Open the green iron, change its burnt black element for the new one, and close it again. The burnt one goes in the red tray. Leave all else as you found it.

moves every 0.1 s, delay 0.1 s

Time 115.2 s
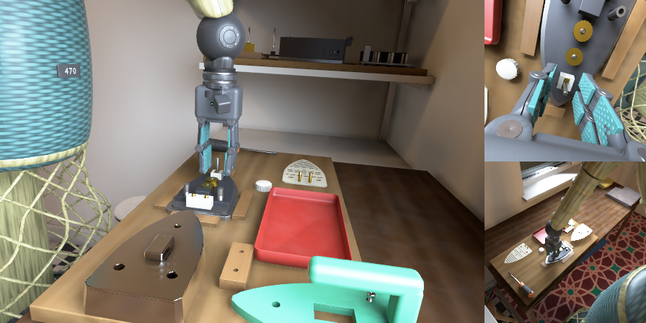C518 R490555407501600499401501516036e441387391

R499506499e505504497
Re501502499
R500501500500500500464
hold
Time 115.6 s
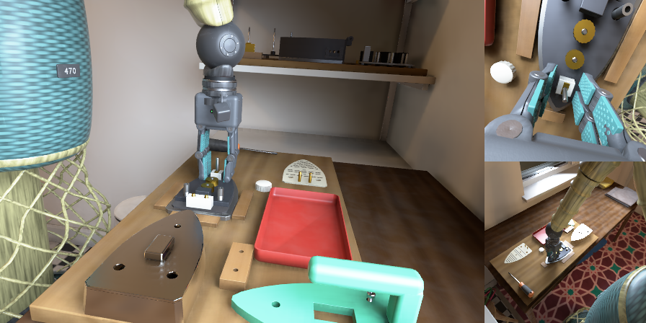C518 R490557407501600499401501516036e443389391

hold
hold
R500500500
R500496500
R500490500
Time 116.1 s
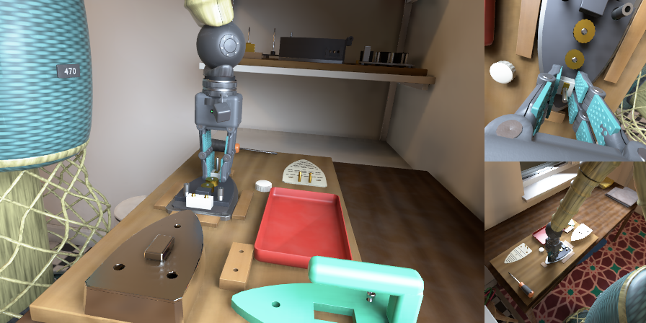C518 R490557407501600499401501516021e443390390

R500484500
R499483500
R500489500
hold
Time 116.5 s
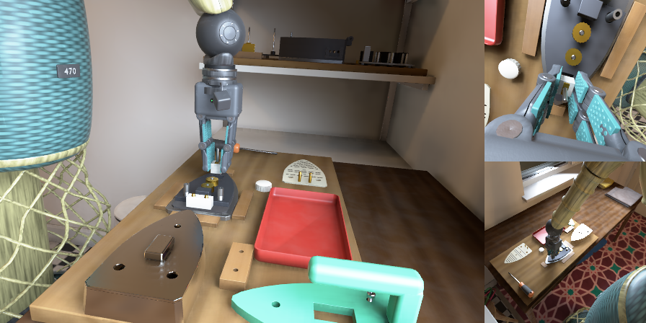C518 R490551407501600499401501516021e439386390

hold
hold
R509500500
R520501499
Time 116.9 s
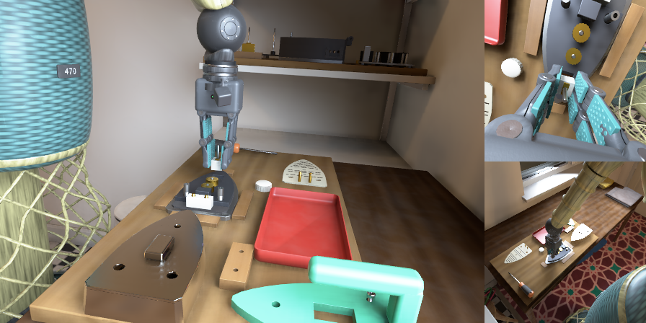C518 R490550407501600499401501516021e438386389

R532503497
R540503496e518516490
R544503496e520519489
R546504496
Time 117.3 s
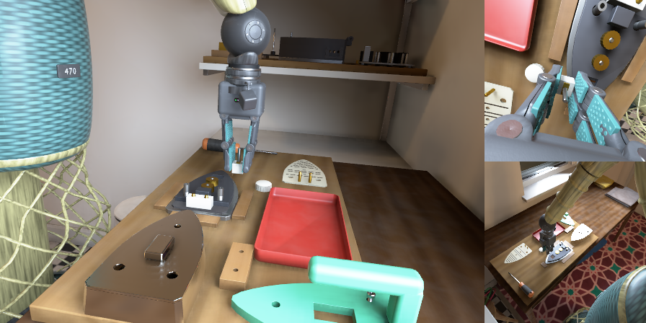C518 R503551406500600499401500516021e444391386

R547506496
R544508496
R530514497
R515518499e515518498
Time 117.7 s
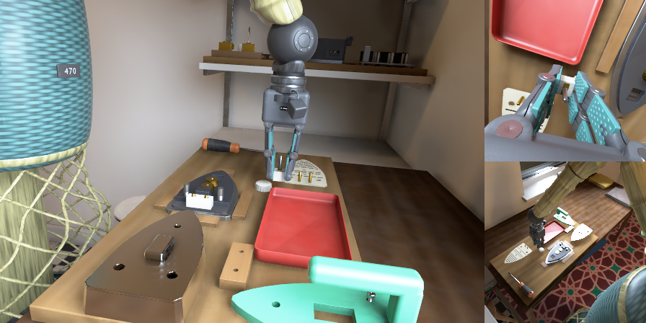C518 R523554404500600499401500516021e453400383

R505514500e509511499
R502507500
R500503500
hold
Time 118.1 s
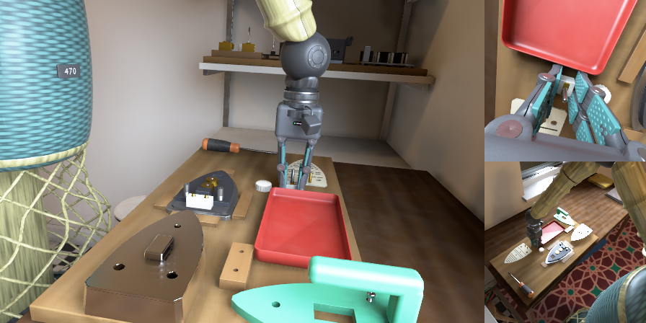C518 R527560403501600499401501516021e458406383

hold
R499502501500500500515
hold
hold
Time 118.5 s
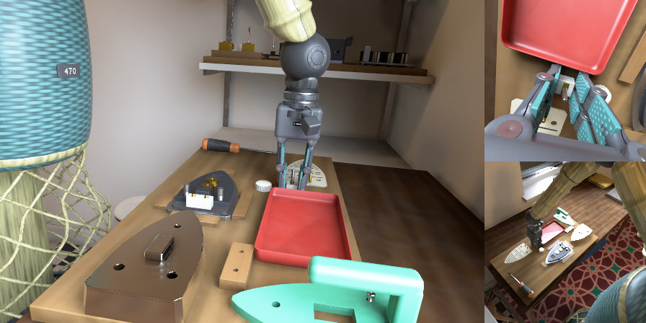C518 R527560403501600499401501516033e458406383

hold
R500493500
R500483500
R497471498
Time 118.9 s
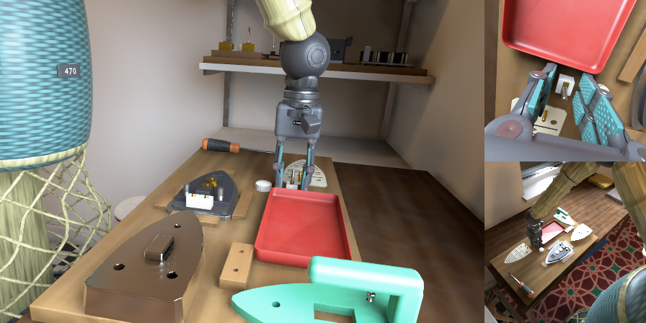C518 R527558403501600499401501516036e458405383

R492463494
R481467486e474475485
R467483476e474478479
R458496469500500500519
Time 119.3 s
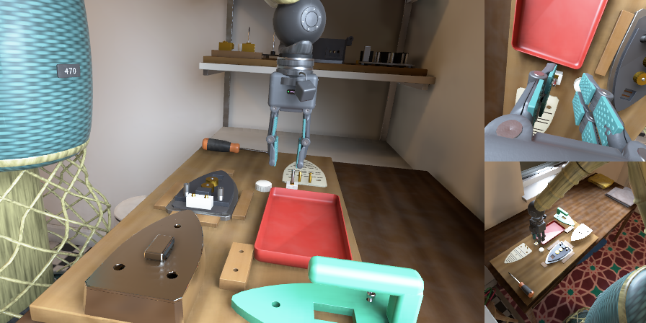C518 R523546400501600499401501516036e448395380

R456500468
R455500469500500501500
R455501469e477487479
R458502468e478489480
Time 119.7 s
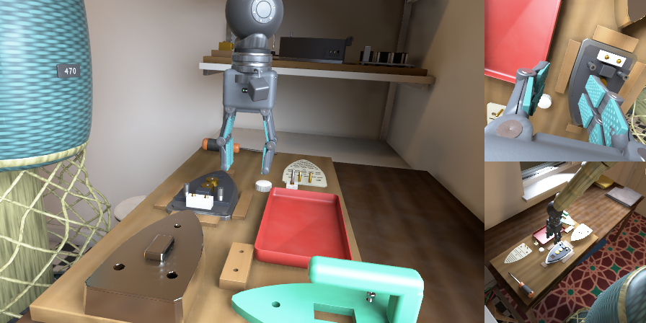C518 R502545385501600499401501516055e437387372

R461503471e481491483
R470506479e488495489
R480510486e498500495
R490509492
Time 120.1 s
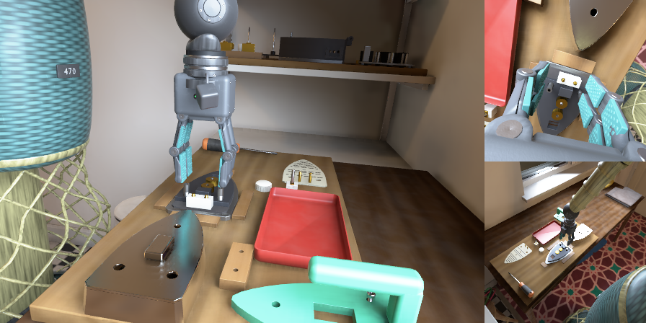C518 R487546375501600499401501516055e429384364

hold
hold
hold
hold
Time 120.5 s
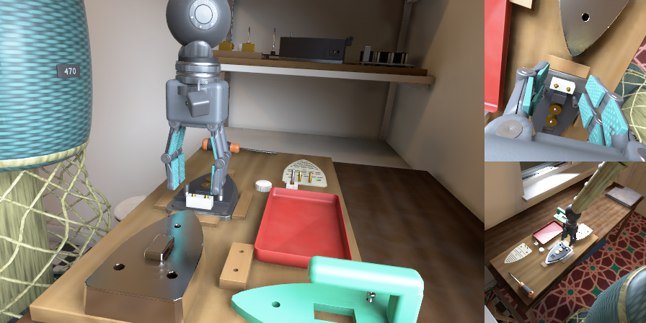C518 R485549373501600499401501516055e430384364

R500508500
R499516500
R500520501
R500519501
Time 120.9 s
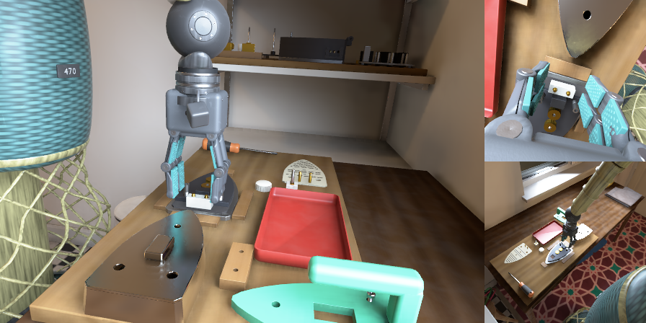C518 R484553373500600499401501516055e433386365

R499512500
R500505500
hold
hold
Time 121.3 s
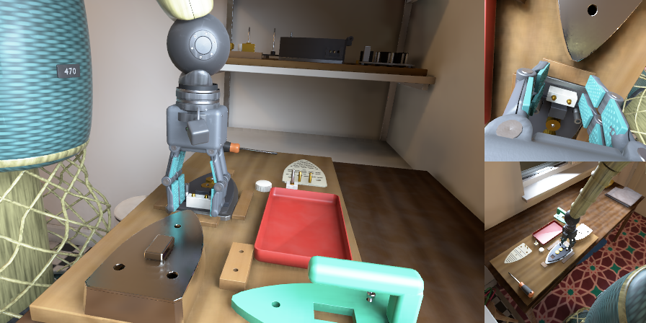C518 R485558373500600499401501516055e438389366

R500500500500500500460
R500500500500500500460
R500500500500500500460
R500500501500500500490
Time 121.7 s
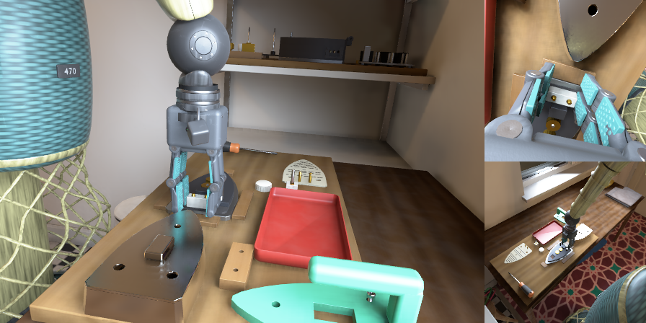C518 R485558373501600499401501516041e438389366

R499499501500500500490
R499495500500500500490
R500489500
R500484500e487491495
R500483501e486491494
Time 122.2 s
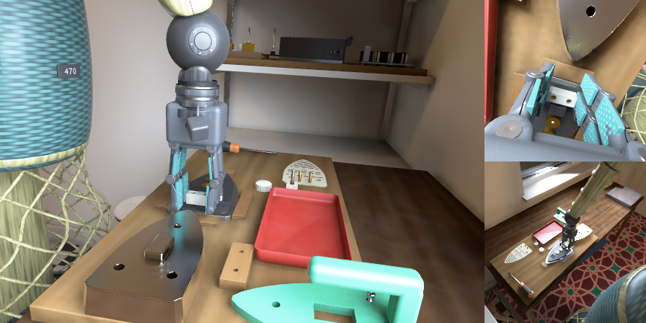C518 R484556373501600499401501516041e436388366

R500490500
hold
hold
hold
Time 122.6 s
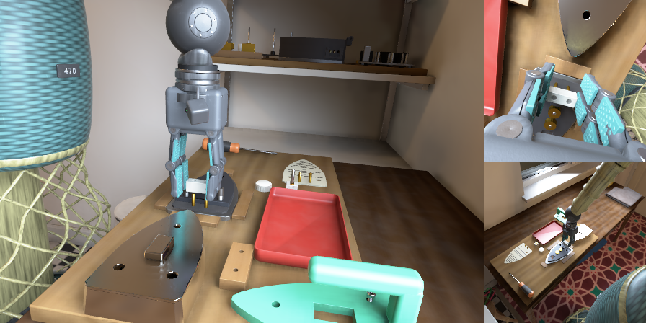C518 R484551373501600499401501516041e432385364

R500499501
Re498501495
Re497502488
Re497503485
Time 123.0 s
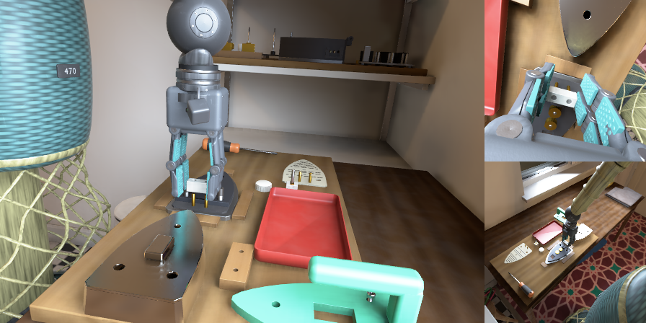C518 R485551373501600499401501516041e432386364

R499496503e496500490
R497490511e492494500
R494489523e494491514
R490494538e501492529
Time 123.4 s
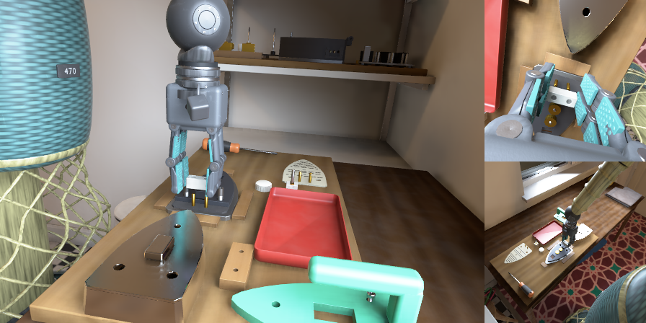C518 R484549375501600499401501516041e429385360

R488500547e506493539
R488503551e508496542
R487504553e507498541
R486505553e506499542
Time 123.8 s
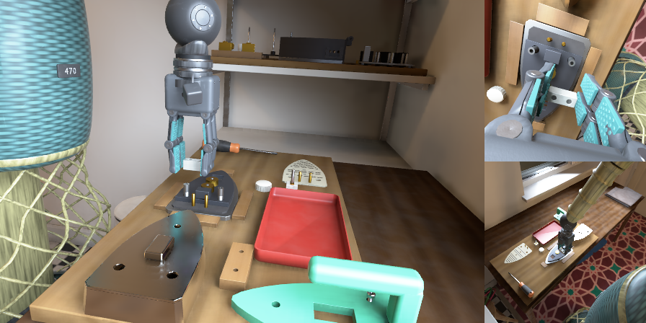C518 R480548394501600498401501516041e431382377

R487507552e506501542
R487511551e509505543
R490517540e513510538
R495524523e518515527
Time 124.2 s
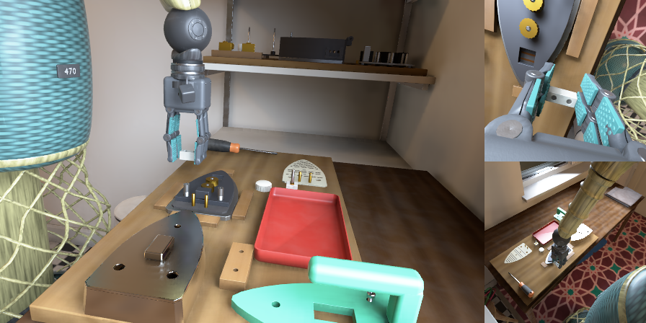C518 R474552417501600498401501516041e434382398

R498523509e518516514
R499515502500500500500e513510505
R500506500
hold
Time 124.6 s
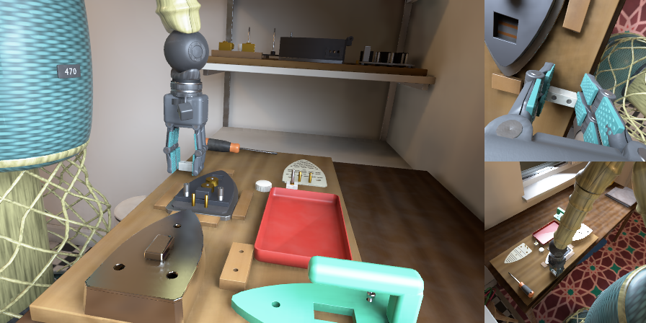C518 R473561423500600499401501516041e441388406

hold
hold
R500501500500500500514
hold
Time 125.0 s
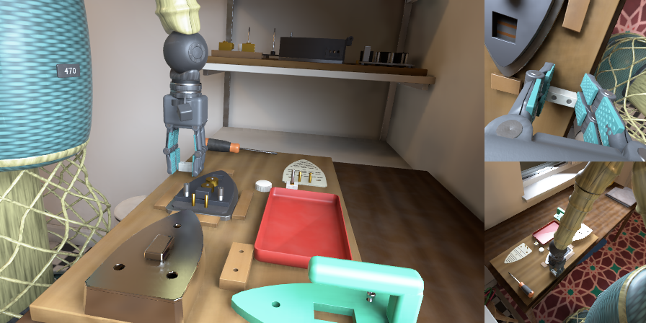C518 R472561423501600499401501516041e441388406

hold
hold
R500495500
R500486500
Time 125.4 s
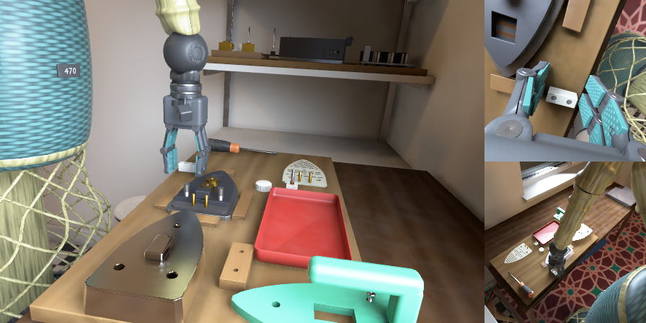C518 R472561423501600499401501516055e442388406

R504479495
R512476486
R519479476500500500480e490492460
R524485469e495498457
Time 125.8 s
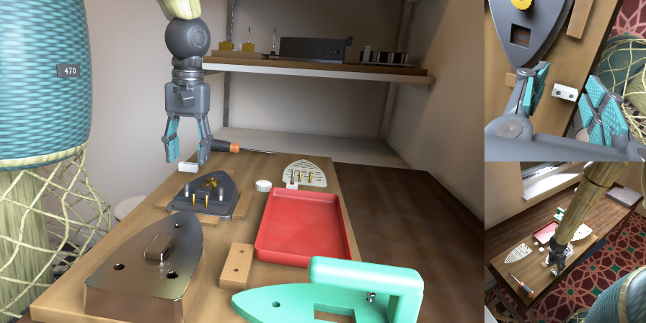C518 R475553420501600499401501516055e436383399

R526489467
R524492470
R519496476
R514501483500500500500
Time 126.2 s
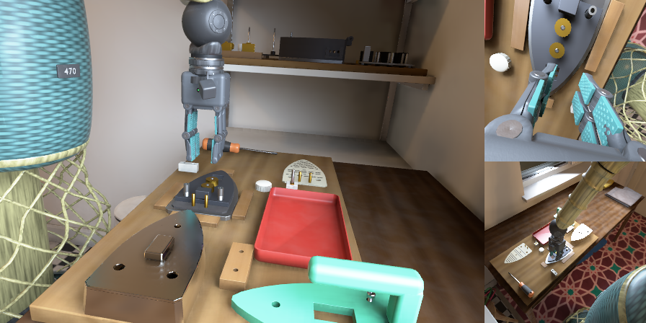C518 R485548406501600499401501516035e435384381

R508503490
hold
hold
R500499501
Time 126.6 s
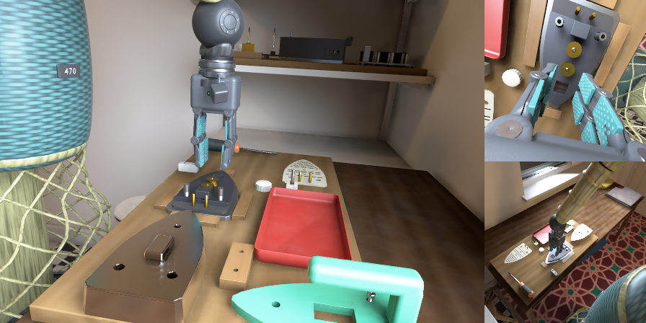C518 R489548401500600499401500516035e436385377

hold
R501501500500503500495
R501504500500507500500
R502508500500513500500
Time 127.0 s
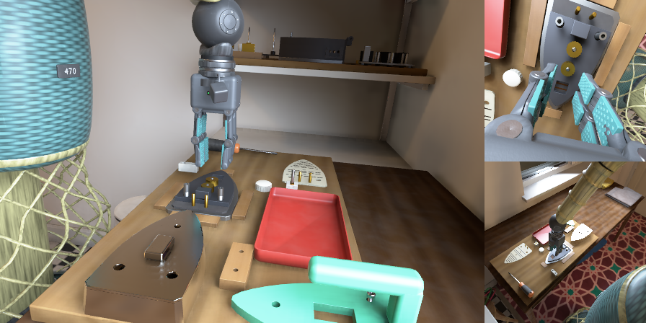C518 R489548401501600499402501518031e436385378

R502511499500519500500e509504516
R502513499500518500500e510506514
R501515500500510500500e512508510
R500514500e510508506
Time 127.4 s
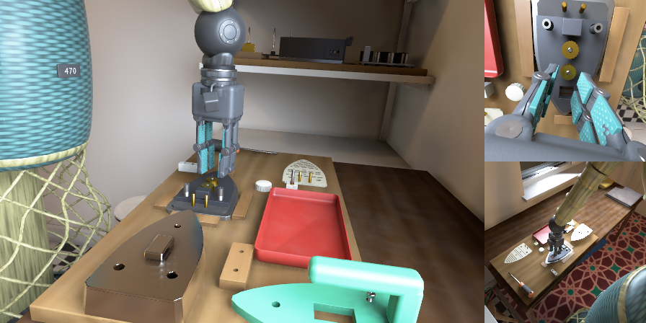C518 R490553401500600499408501540030e440387383

R500509500e506505504
R499503500500500499470e502502502
Re501500501
R500500500
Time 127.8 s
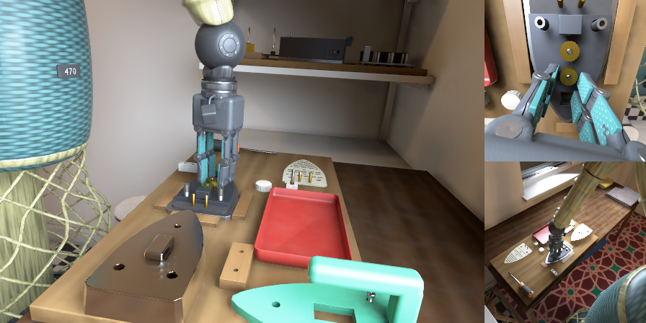C518 R490557401501600499410501543029e443390385

hold
R499500501499491500500
R497500501499476500500
R496500501500466501500e500504477
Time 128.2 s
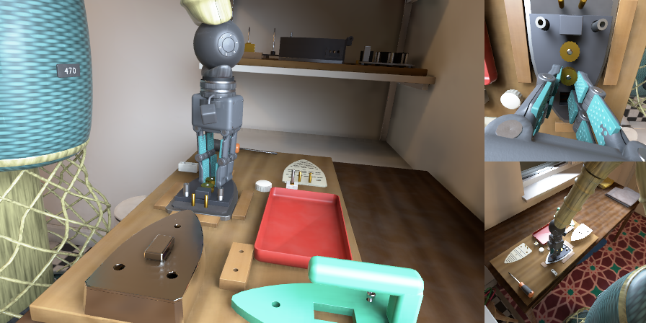C518 R490557401501600499408501538021e443389385

R496500500500464501500e499505471
R497500500500475501510e499504478
R500499500500494501505
R503499504500510500500
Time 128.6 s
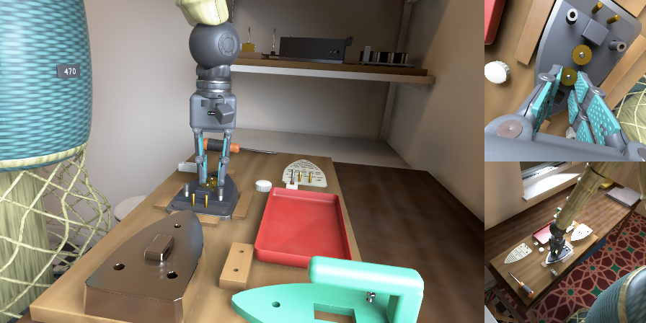C518 R488557401501600498400501493022e442391377

R507500511501520500500
R506500503501518500500
R501500483500509500500
R496500475
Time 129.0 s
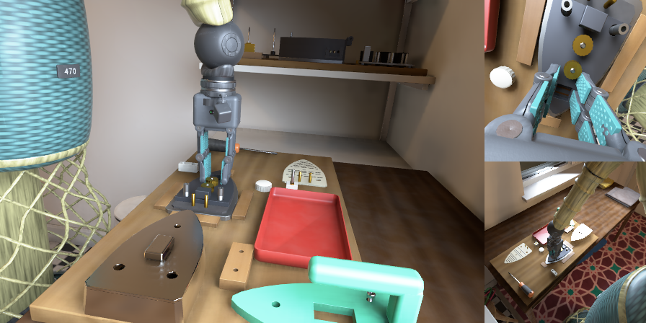C518 R490557403500600499401501514027e443391381

R493500485e496498489
R495500505
R501500525
R505500527
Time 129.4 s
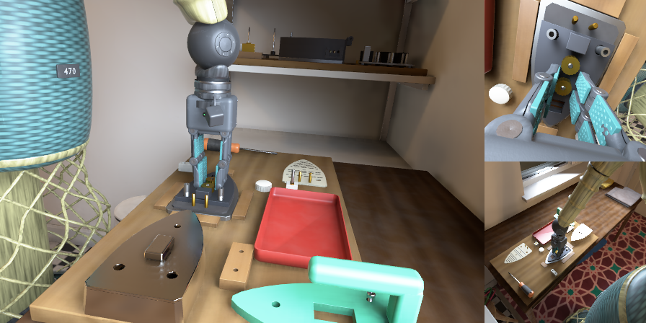C518 R488557398501600499401501516027e442390378

R506500514
R504500494
R499500475
R496500474e495499477
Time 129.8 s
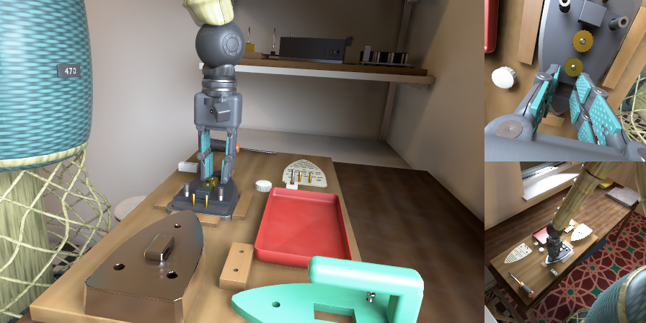C518 R490557404501600498401501516027e443390383

R494500486
R495500506
R500499525
R504500527
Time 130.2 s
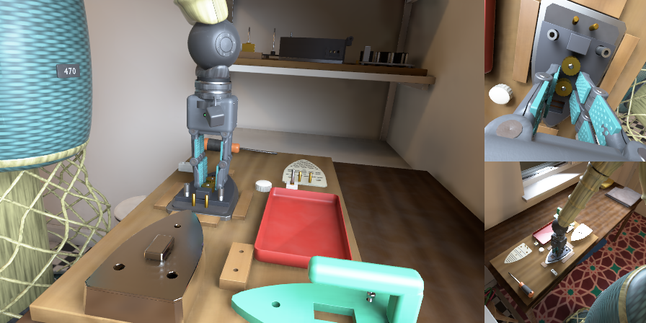C518 R488557398501600499401501516027e442390378

R507500514
R505500493
R499500475
R496500473e495499478
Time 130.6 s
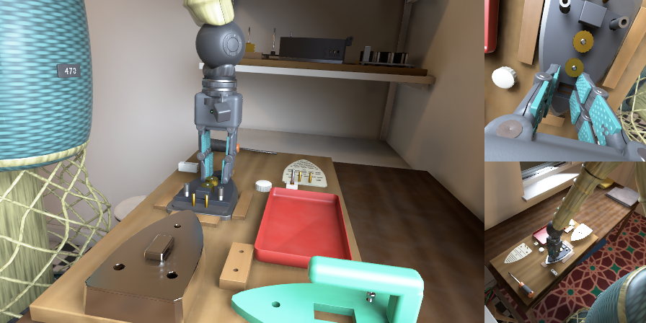C518 R490557405501600498401501516027e443390382

R494500486e495498488
R495500506
R500500525
R505500527
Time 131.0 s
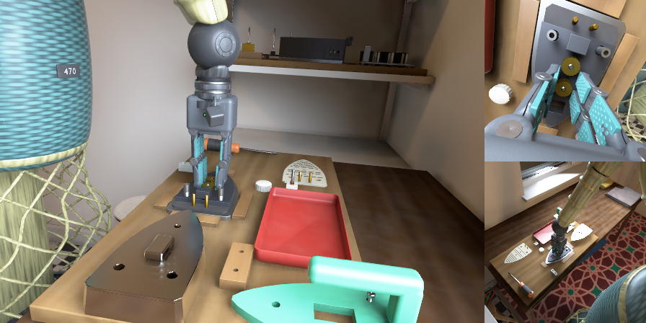C518 R488557398501600499401501516027e442390378

R507500514
R505500493
R499500475
R496500473e495499477
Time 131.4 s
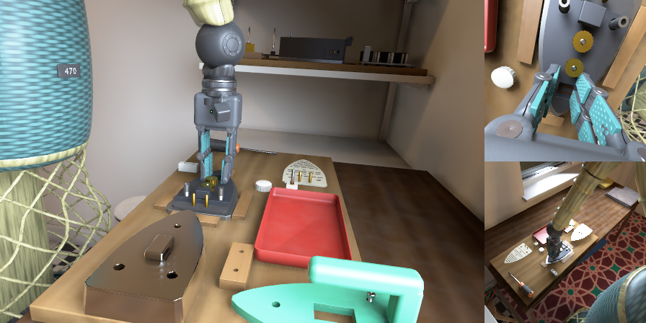C518 R490557404500600498401501516027e443390383

R494500486
R495500506
R500499525
R503500527
